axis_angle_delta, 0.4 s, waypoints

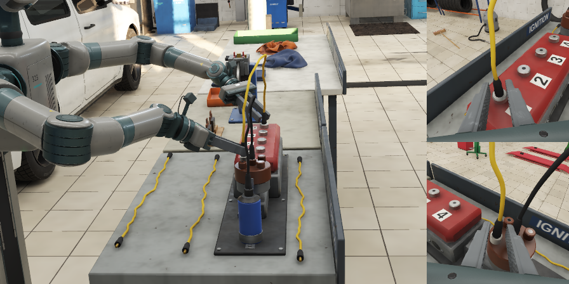R 719 -114 198, 77 42 -47, 48 -88 0, 28. L 759 312 174, 62 -62 -47, -71 -71 0, 28. Base. Camera 881 -1827 766, -13 95 -30, 99 12 -6

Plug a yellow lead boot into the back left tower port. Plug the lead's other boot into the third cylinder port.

right position: -0.5 -0.4 0.2; rotation: -0.22 0.36 0.91 0.4
left position: -0.5 0.5 0.0; rotation: 0.55 0.64 0.54 0.7
base: 0.0 0.0 0.0
